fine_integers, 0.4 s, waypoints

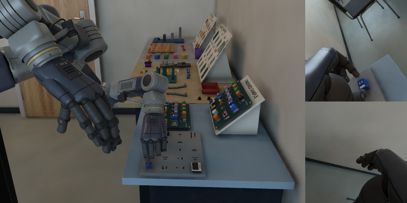R 370 -291 1098, 0 0 -100, 94 -34 0, 96, tips 15 -12 123, 21 106 124, 4 106 125, -13 107 122, -28 104 102. L 433 29 841, 0 -5 -100, -4 100 -5, 15, tips 15 -26 124, 15 -67 126, 6 -44 74, -10 -40 66, -21 -39 60. Base. Camera 546 -759 1355, -11 92 -38, 99 11 -3
36960,-29124,109827,-25735,-18015,35,9600,1496,-1204,12306,2111,10565,12424,395,10633,12532,-1254,10668,12163,-2814,10436,10223,43335,2909,84070,-665,31372,-739,1453,1464,-2595,12409,1524,-6745,12560,604,-4350,7444,-996,-4045,6569,-2116,-3876,5984,0,0,0

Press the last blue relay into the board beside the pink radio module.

36957,-29130,109828,-25737,-18016,41,9600,1492,-1200,12307,2112,10562,12425,393,10631,12533,-1256,10666,12164,-2816,10434,10224,43326,2898,82911,-693,31349,-764,628,1465,-3095,12409,1524,-6145,12560,579,-4356,7392,-1002,-4070,6544,-2086,-3868,5986,-1,2,-1
